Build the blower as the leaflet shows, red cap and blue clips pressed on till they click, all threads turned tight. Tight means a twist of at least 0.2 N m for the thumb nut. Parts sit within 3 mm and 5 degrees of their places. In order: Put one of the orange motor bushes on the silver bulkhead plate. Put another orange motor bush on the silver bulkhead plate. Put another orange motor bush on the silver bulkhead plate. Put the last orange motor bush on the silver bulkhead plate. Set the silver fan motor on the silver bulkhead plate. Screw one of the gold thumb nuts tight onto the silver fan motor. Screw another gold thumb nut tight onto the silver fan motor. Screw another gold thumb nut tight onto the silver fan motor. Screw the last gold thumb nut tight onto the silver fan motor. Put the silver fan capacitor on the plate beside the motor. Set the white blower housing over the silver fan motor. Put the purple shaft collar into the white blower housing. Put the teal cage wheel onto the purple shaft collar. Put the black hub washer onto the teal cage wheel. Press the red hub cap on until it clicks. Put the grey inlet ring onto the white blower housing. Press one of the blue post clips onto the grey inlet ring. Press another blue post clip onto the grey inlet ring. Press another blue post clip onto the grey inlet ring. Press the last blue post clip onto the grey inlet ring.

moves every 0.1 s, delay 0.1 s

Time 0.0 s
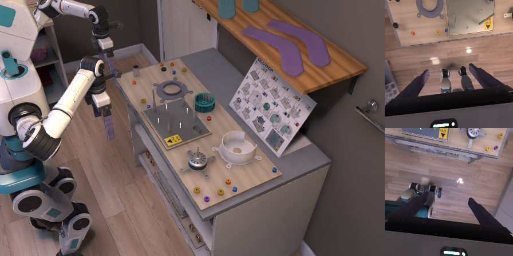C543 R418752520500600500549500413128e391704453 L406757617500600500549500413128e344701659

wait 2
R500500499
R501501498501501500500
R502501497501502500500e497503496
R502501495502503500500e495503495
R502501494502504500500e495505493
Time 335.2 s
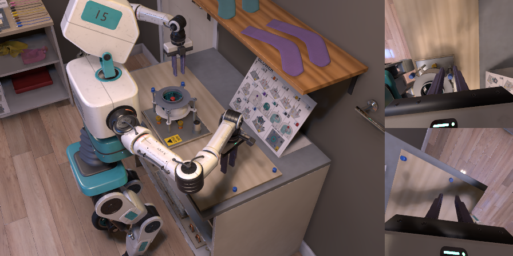C543 R538808513500600500430500428039e497740450 L481784652500600500588500547029e410720683

R515525483 L478516541e468511512
R509519490 L479516541e469512510
R505513496 L480517539
R502507499 L482516534
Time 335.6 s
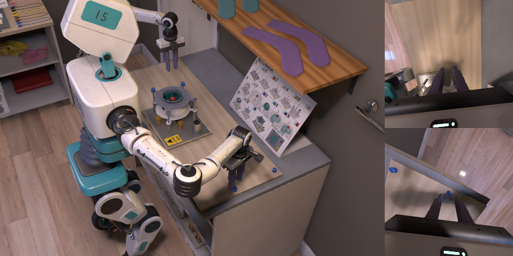C543 R543818506500600500431500428039e496742449 L471791670500600500588500547029e397725688

L487515526
L493514515
L497511507
L499506502
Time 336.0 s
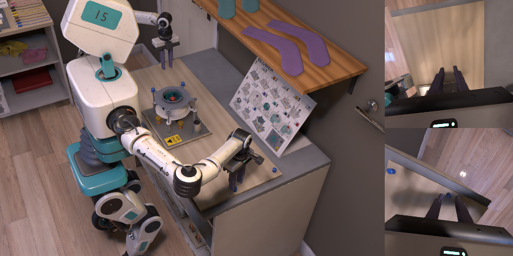C543 R544819506500600500431500428039e496742449 L467798679500600500588500547029e392729689

hold
hold
hold
hold
R500511501
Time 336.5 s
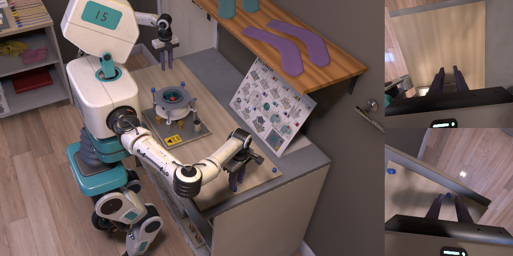C543 R544819506500600500430500428039e496742449 L466799680500600500588500547029e392729689

R500521501
R500521501
R499515501
R500508500
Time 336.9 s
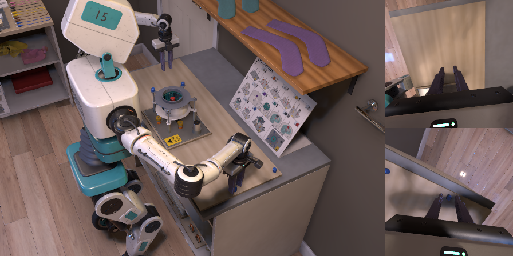C543 R544827507500600500430500428039e497743450 L467799679500600500588500547029e392729689

hold
R500500500
hold
R500500500
hold
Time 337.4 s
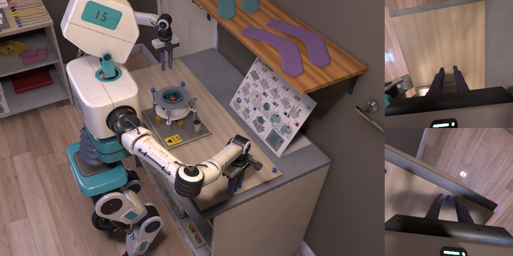C543 R544828507500600500430500428039e497744450 L466799680500600500588500547029e392729689

hold
R500500500500500500461
hold
hold
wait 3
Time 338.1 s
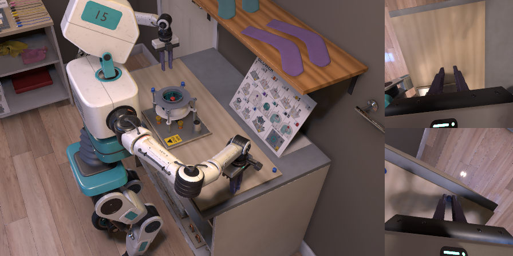C543 R544828507500600500430500428017e497744450 L466799680500600500588500547029e392729689

R499495501
R498486503
R492479510
R482477520
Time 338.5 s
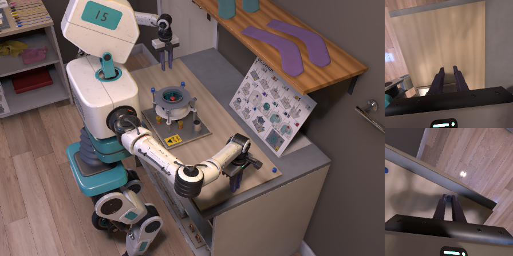C543 R543824508500600500430500428017e497743450 L466799679500600500588500547029e392729689

R474478530e506492507
R469479537e510490510
R467480539
R466481539
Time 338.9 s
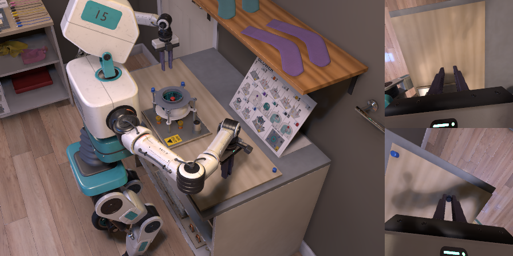C543 R533815519501600500430501428017e499740452 L466799680500600500588500547029e392729689

R466481540 L500500500
R467480540
R467480540
R466481539e519485534
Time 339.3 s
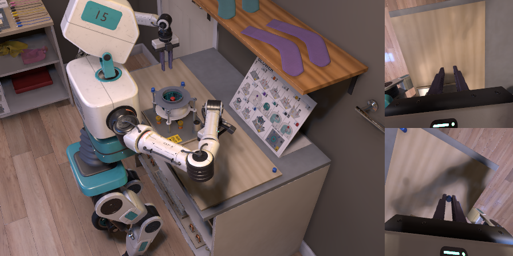C543 R518807536501600499430500428017e507736462 L466799680500600500588500547029e392729689

R466481539e517480537
R466480540501500501500
R466480540
R466480540
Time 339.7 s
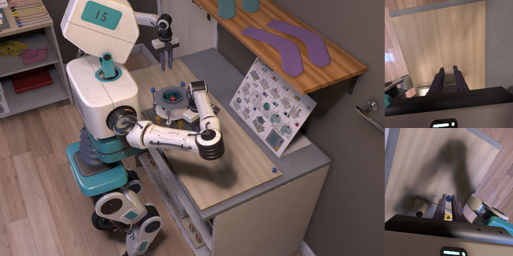C543 R501797556501600500430500428017e516727485 L466799680500600500588500547029e392729689

R467481539
R467481539
R466481540e497480550
R466482540e492479550
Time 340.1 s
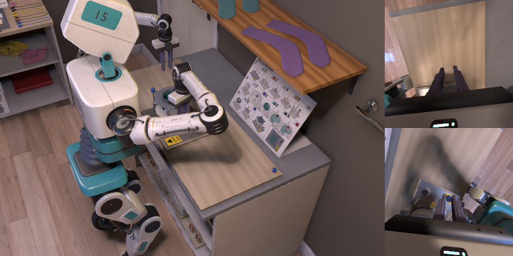C543 R487789573500600500430500428017e517719508 L466799680500600500588500547029e392729689

R469488537
R474497531
R482506521
R491511511
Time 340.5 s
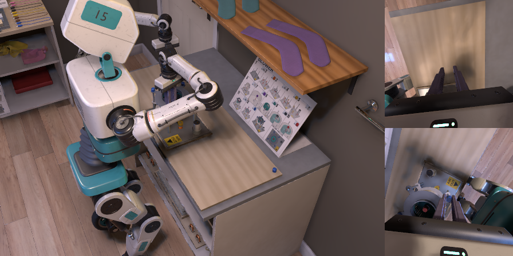C543 R474785588500600499430500428017e513715525 L466799680500600500588500547029e392729689

R497510504
R500506500
R500502500
hold
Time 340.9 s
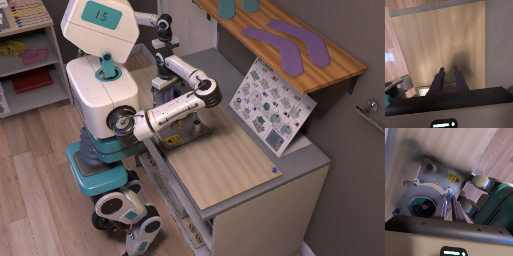C543 R473788589500600500430500428017e513716526 L466799679500600500588500547029e392729689

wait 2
R500501499
R500503499
R500504499
R500505500
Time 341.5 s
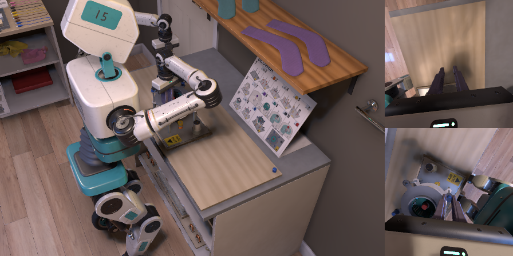C543 R472789589500600500430500428017e514717526 L466799680500600500588500547029e392729689

R501506500
R500506500
R500506500
hold
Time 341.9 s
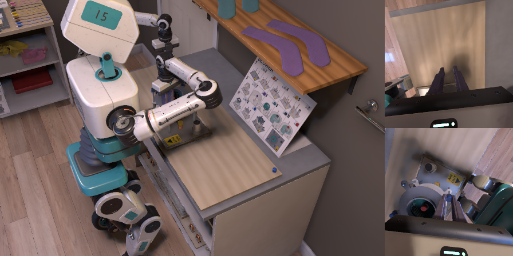C543 R473792589500600500430500428017e514718527 L466799680500600500588500547029e392729689

R500501500
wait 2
R500504500
R500507500
R500509500
R500510500
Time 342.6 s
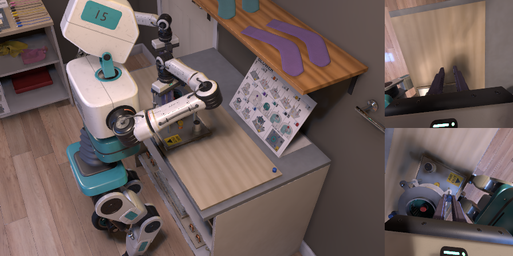C543 R473792589500600501430501428017e514718527 L466799679500600500588500547029e392729689

R500510500
R500509500
R500505500
R500501500
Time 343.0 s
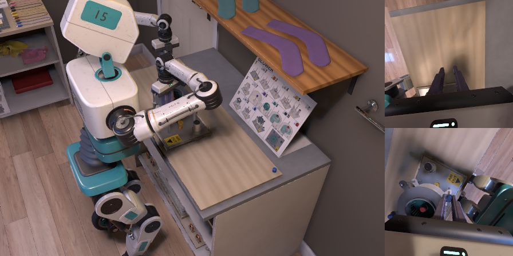C543 R473793589500600501430500428017e514718527 L466799679500600500588500547029e392729689

R500499500
R500497500
hold
R500496500
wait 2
R500500500
hold
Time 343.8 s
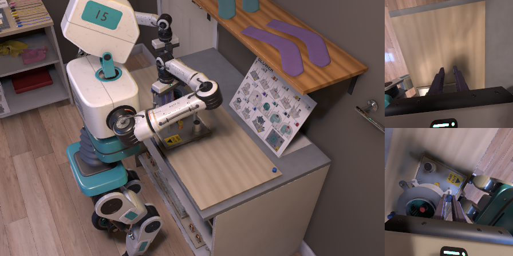C543 R473793589500600500431500428017e514719527 L466799680500600500588500547029e392729689

hold
hold
R500500500500500500521
hold
hold
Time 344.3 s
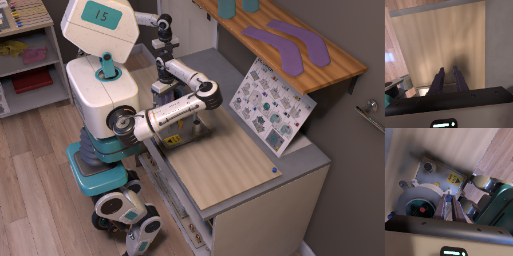C543 R473793589500600500430500428017e514719527 L466799679500600500588500547029e392729689

hold
hold
hold
R500496499
R500485499
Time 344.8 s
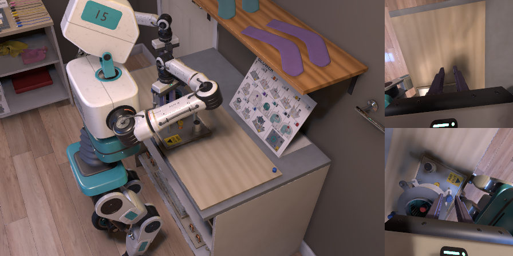C543 R473793589500600500430500428038e514719527 L466799680500600500588500547029e392729689

R506477497
R520478490
R533485484
R541498480
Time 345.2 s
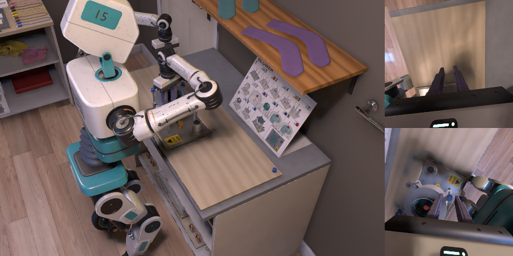C543 R476785587500600500431500428038e514716522 L466799680500600500588500547029e392729689

R544508478
R546513477
R546514477
R545515477e501511469
